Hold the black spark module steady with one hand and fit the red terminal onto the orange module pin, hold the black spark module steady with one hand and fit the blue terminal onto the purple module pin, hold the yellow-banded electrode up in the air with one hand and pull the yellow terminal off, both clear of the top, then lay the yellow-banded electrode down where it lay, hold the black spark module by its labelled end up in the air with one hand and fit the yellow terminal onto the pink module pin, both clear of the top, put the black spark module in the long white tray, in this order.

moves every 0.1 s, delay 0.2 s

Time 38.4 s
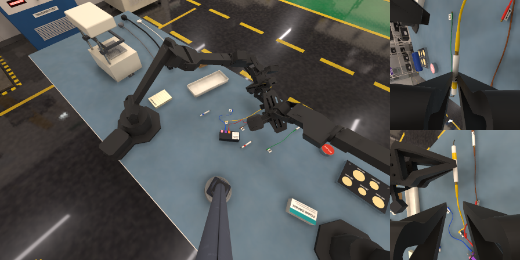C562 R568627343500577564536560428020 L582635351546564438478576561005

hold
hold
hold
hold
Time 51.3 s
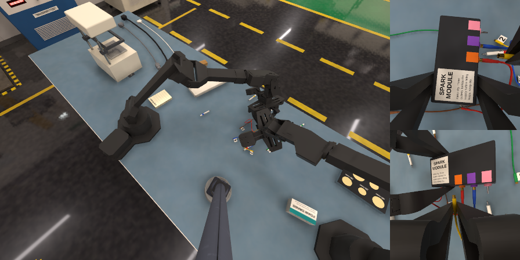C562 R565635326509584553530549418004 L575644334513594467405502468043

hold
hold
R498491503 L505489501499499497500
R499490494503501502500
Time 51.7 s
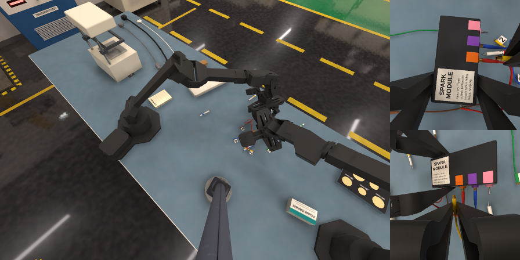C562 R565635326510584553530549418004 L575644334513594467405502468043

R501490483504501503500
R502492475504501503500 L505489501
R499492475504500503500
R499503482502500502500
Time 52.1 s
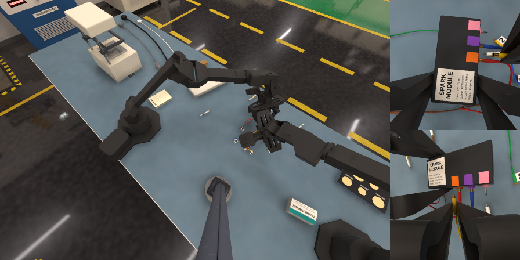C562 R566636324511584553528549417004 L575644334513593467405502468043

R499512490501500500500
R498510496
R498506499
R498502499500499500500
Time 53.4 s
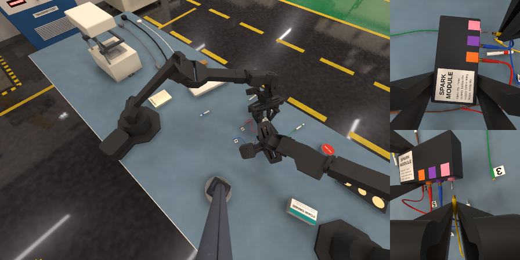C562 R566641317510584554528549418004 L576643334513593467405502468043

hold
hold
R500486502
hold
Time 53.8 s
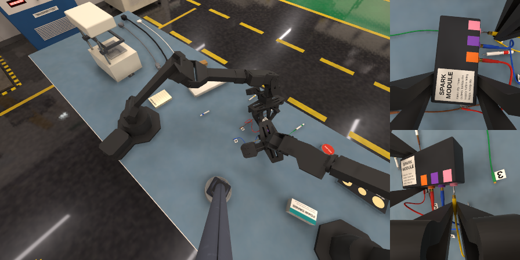C562 R568641318510584554528550418004 L576643334513593467405502468043

R501486503 L505489500
R505486505503501502500 L503487495499501497500
R512485508503502502500 L502486488499504497500
R522485513503503501500 L498487477499508497500
R533485517503505500500 L495488466499512497500
R543484522504507500500 L493489456499516497500
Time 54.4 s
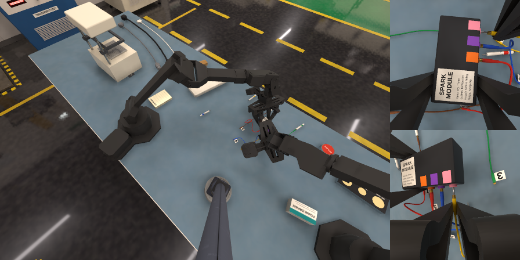C562 R568641318510584554528550418004 L576643334513593467405502468043

R552483526506508500500 L491490447498520497500
R554483529510509502500 L489490443498521497500
R556484530512509503500 L489490440498522497500
R557487531506511499500 L488490440
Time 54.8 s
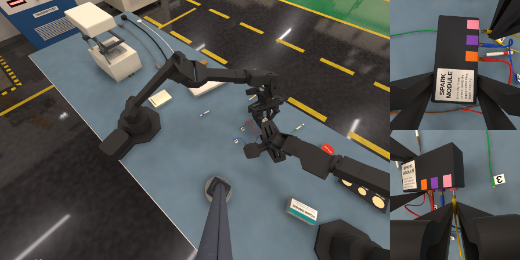C562 R569641318509584554530550418004 L575644333513593466405502468043

R554491530498511495500 L489489442499521497500
R539492523495510495500 L494487459499515497500
R520493516497508498500 L499485478500508497500
R504493508500506501500 L503483496500501496500
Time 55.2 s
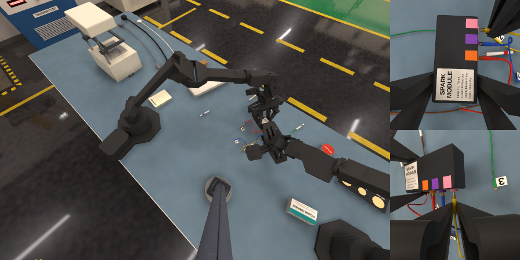C562 R570641318506583556532552421004 L575644334513593466405502468043

R493493502501502502500 L506482509501497496500
R496491502502502503500 L505483505500498496500
R501488504 L503483499500500496500
R503488504 L503483497500501496500
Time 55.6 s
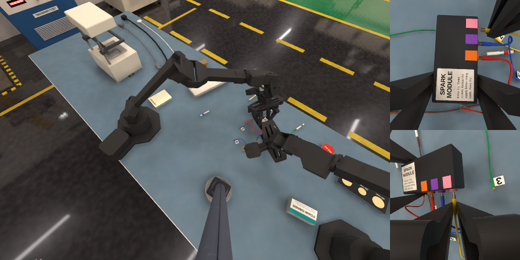C562 R570641318509584553530549418004 L575644334513593466405502468043

R503488505502501502500
L503483497
hold
R505487506 L502484493500502496500
R519486511503503501500 L498486477499508497500
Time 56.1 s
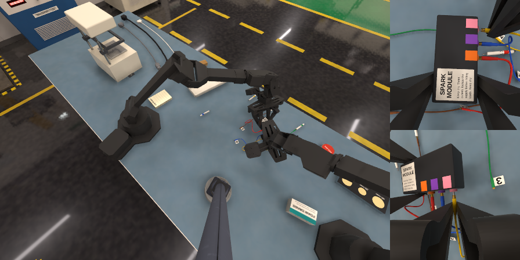C562 R570641318508584553530549418004 L575644334513593467405502468043

R532485516503504500500 L495488460499514497500
R535484517 L494488456498515497500
R536484518 L493488456
R536484519504507500500
L493489457499516497500
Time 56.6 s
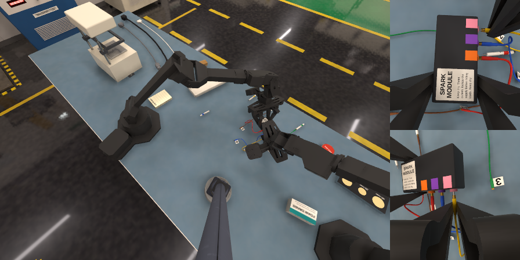C562 R570641317507585553533548419004 L575644333514593466405502468043

L494488458
R536484521
hold
hold
R543484523506509501500 L491488448499519497500
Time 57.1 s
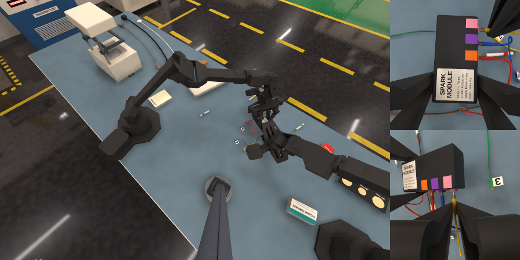C562 R570641317506585553533548419004 L575644333514593466405502468043

R549484524508510503500 L488489439498522497500
R551484526511510504500 L488489437
R552486527510510503500
R551490528504510498500
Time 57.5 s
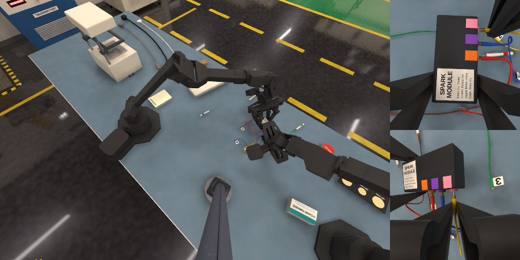C562 R570641317505584554533549420004 L575644333514593466405502468043

R549493528496511494500 L489488442498520497500
R535494522494510494500 L494487459499514497500
R516495515496508497500 L500486479500507497500
R501494507499505501500 L505484498500500496500
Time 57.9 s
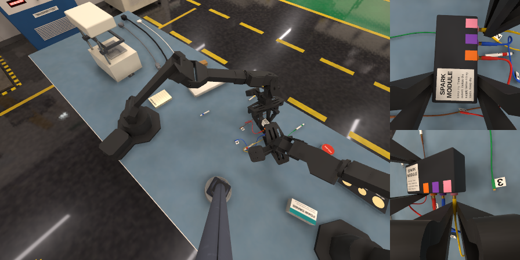C562 R570641317502582557533553422004 L575644332513593465405502469043

R491494501501502502500 L507482511500496496500
R494491501502501503500 L507482507500497496500
R500490503502501503500 L505483500500499496500
R501489504 L505483498
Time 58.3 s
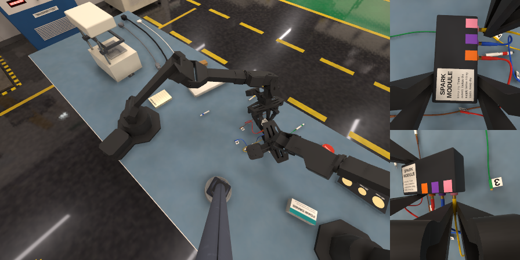C562 R571641317506585552532548418004 L575644333513593465405502469043

L505483498499500497500
hold
hold
L504485497499500496500
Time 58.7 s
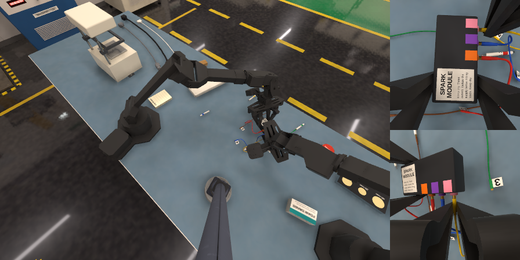C562 R571641318506585552531548418004 L575644333513593466405502468043

R501490503502501502510
hold
L504485497
hold
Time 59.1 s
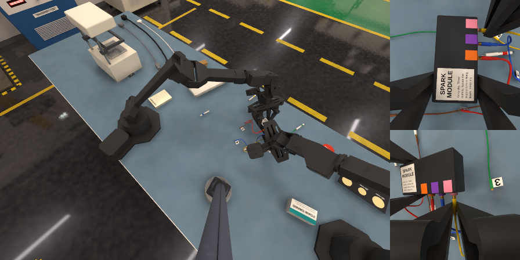C562 R571641318506585552531548418006 L575644333513593466405502469043

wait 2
R500478494 L504484499
R501466486 L504484500
R505454480499500502500
R509450479495500503500 L504481501500500496500
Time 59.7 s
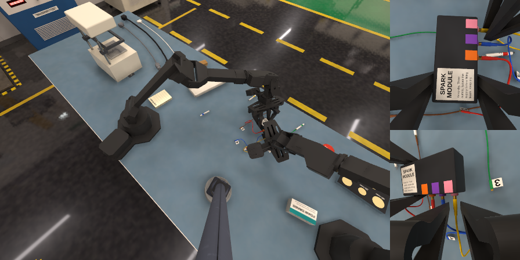C562 R571641317506585552531548418014 L576644333513593465405502469043

R515459482491501503500 L503465504
R518467487491503503500 L500446508500499495500
R514475494494503504500 L495426515501500494500
L490411523502503493500
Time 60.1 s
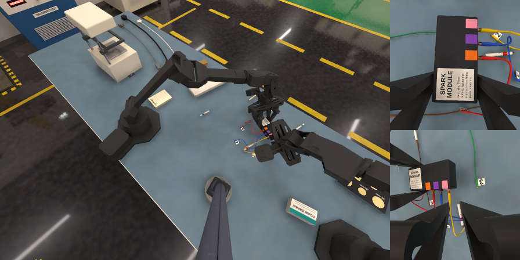C562 R573632311506588548532544416014 L575644333513593465405502469043

L480415538504512494500
L470432553506523495500
L461454568507531497500
L457470576507535499500
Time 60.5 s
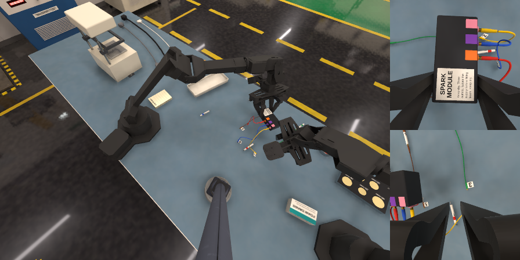C562 R578629308506592539530535411014 L572628338511593466404502473043

L455481579505536500500
L454487577503537501500
L454489574501537502500
L455489572500537503500
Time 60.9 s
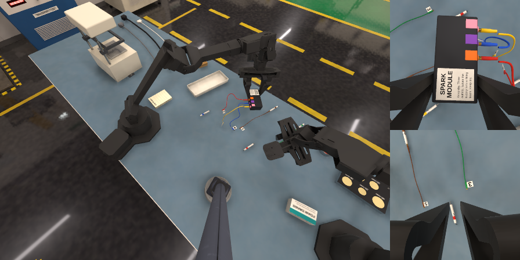C562 R578629308506592538529535411014 L559623360496595470401500513043

L455492570498537504500
L454494568497536504500
L455503566496533505500
L457514563495527505500
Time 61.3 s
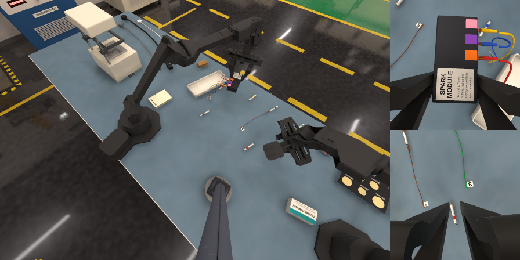C562 R578629308506592538529535411014 L546622381482595474414498550043

L464530555497518504500
L471542546499510502500
L479548535
L485547525501502500500
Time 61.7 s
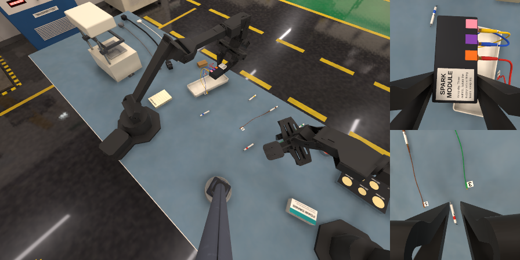C562 R578629308506592538529535411014 L530627403466591477441498581043

L491538516
L496529509
L499516505
L500506503
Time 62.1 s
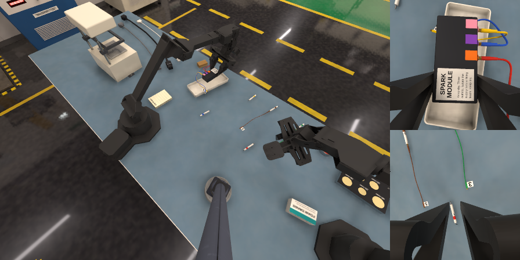C562 R578629308506592538529535411014 L524643413464591478444497583043

hold
hold
hold
hold
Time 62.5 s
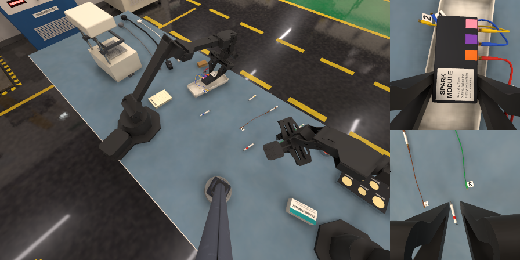C562 R578629308506592539529535411014 L524648414464591479444497583043

hold
hold
hold
hold
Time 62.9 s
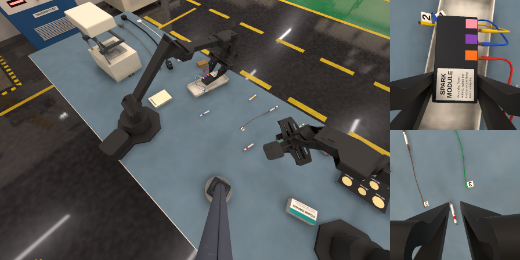C562 R578629308506592539529535411014 L524648414464591479444497583043

hold
hold
hold
hold
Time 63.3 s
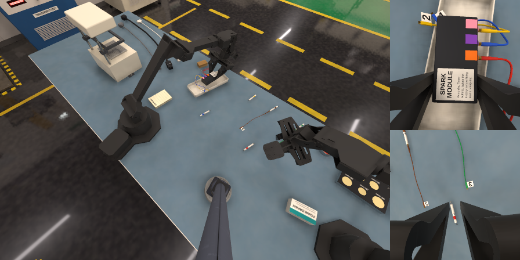C562 R578629308506592539529535411014 L524648414464591479444497583043

hold
hold
hold
L501495497501501497500
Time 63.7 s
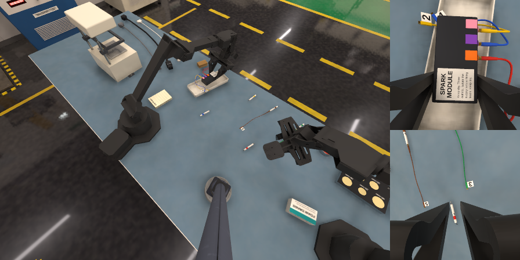C562 R578629308506592539529535411014 L524648414464591479444497583043

L502497493
L502505491501502497500
L503509492501502497500
L504510495
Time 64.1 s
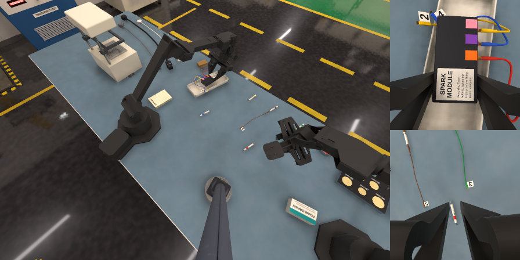C562 R578629308506592539529535411014 L523650413463590478444498583043

L504507499501501497500
L504502501
hold
hold
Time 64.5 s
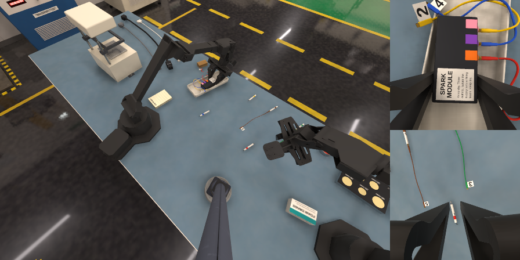C562 R578629308506592539529535411014 L523656411463590478445498584043

hold
L503500500500501498510
L503500500500501498505
hold
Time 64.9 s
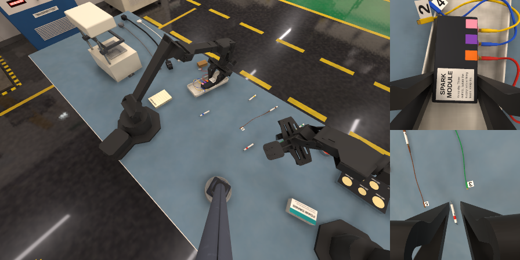C562 R578629308506592539529535411014 L523656411464591478445498584043

hold
hold
hold
hold
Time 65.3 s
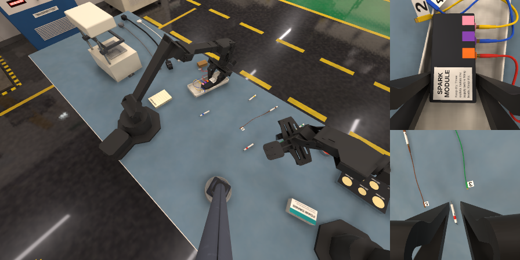C562 R578628308506592539529535411014 L523656411464591478445498584048

L503478502502500497500
L503457504503499496500
L498438506504499495500
L494422510506499492500
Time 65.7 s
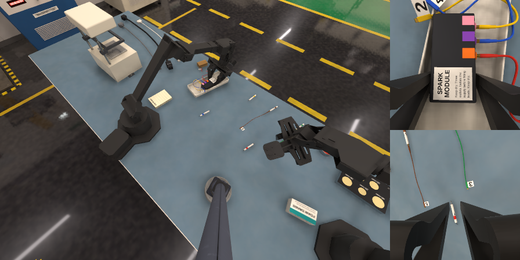C562 R578628308506592539529536411014 L523656411464591478445498584048

L489423515508500490500
L486431517509500489500
L486444515508500490500
L489456511507500492500
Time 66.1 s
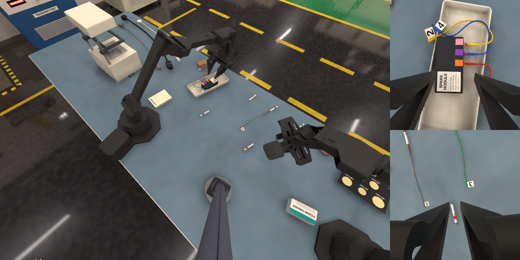C562 R578628308506592539529536411014 L522644412466592479445498584048

L493467507505500494500
hold
hold
hold
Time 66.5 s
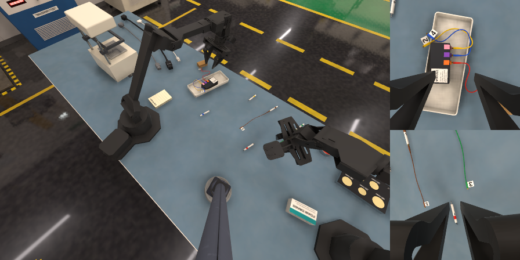C562 R578628308506592539529536411014 L518630416473595485445497583048

hold
hold
hold
hold
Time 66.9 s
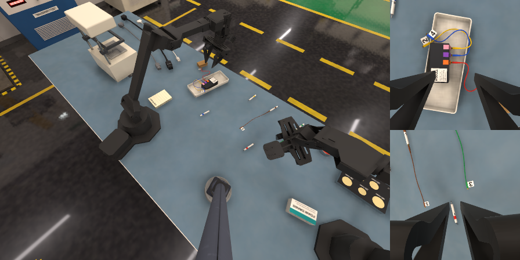C562 R578628308506592539529536411014 L518630416473595486445497583048

hold
hold
hold
hold
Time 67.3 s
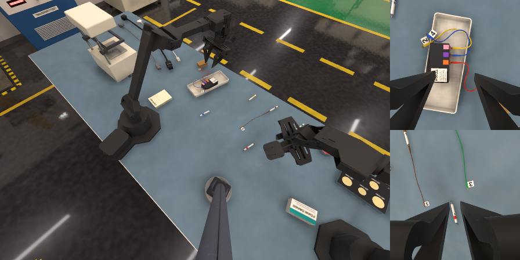C562 R578628308506592539529536411014 L518630416473595486445497583048

hold
hold
hold
hold
hold
hold
hold
hold
hold
hold
hold
hold
hold
hold
hold
hold
hold
hold
hold
L500484501
hold
hold
hold
hold
hold
hold
hold
hold
hold
hold
hold
hold
hold
hold
hold
hold
hold
hold
hold
hold
hold
hold
hold
hold
hold
hold
hold
hold
hold
hold
hold
hold
hold
hold
hold
hold
hold
hold
L500485501
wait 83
done
